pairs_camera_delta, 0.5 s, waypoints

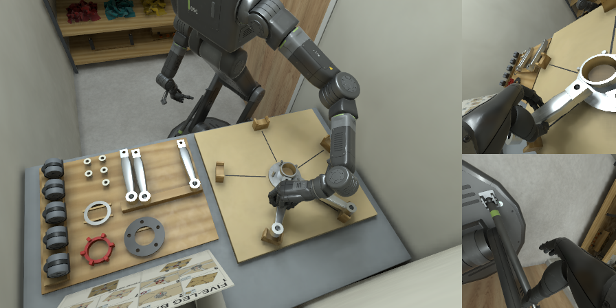R -260 -319 1711, 77 22 60, -62 -1 79, 96, tips 15 -12 123, 21 106 124, 4 106 125, -12 107 122, -28 104 102. L 163 161 946, -24 68 69, 93 36 -3, 28, tips 16 -23 124, 24 -66 125, 7 -66 125, -10 -43 56, -22 -42 51. Base. Camera 1776, 11 -54 -84

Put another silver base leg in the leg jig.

R: position x=+0 y=+0 z=+0 rotation rx=+0.0 ry=+0.1 rz=+0.0 thumb thumb_x=+0 thumb_y=+0 thumb_z=+0 index index_x=+0 index_y=+0 index_z=+0 middle middle_x=+0 middle_y=+0 middle_z=+0 ring ring_x=+0 ring_y=+0 ring_z=+0 little little_x=+0 little_y=+0 little_z=+0 | L: position x=-1 y=+9 z=+13 rotation rx=+1.4 ry=-0.3 rz=+0.0 grip=-15 thumb thumb_x=+2 thumb_y=-24 thumb_z=-8 index index_x=-2 index_y=+13 index_z=-4 middle middle_x=-1 middle_y=+10 middle_z=-4 ring ring_x=+0 ring_y=+0 ring_z=+0 little little_x=+1 little_y=+0 little_z=+0 | base forward=+0 left=+0 turn_left=+0.0
